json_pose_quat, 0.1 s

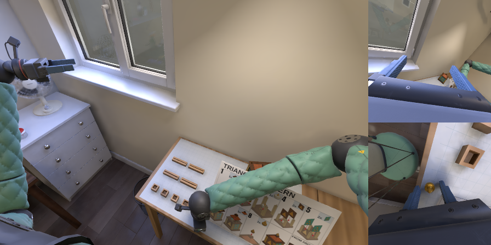R 411 54 16, 0 0 -100, 94 35 0, 48. L 585 607 608, 70 -71 -7, -69 -70 19, 110. Base. Camera 141 31 868, 70 23 -67, 31 -95 0
{"right": {"position": [0.411, 0.054, 0.016], "rotation": [0.002, 0.569, 0.822, 0.000], "gripper": 0.048}, "left": {"position": [0.585, 0.607, 0.608], "rotation": [0.322, 0.700, -0.214, 0.601], "gripper": 0.110}, "base": [0.000, 0.000, 0.000]}

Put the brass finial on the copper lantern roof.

{"right": {"position": [0.411, 0.055, 0.016], "gripper": 0.008}, "left": {"position": [0.585, 0.608, 0.608], "rotation": [0.321, 0.699, -0.214, 0.601]}}
